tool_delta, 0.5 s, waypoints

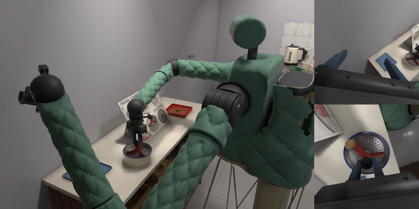R -111 720 1161, 0 100 0, 74 0 -68, 30. L -401 338 798, -47 51 72, 88 35 33, 110. Camera 834, 0 39 92, 100 0 0

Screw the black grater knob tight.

R500500500500500624490 L500500501
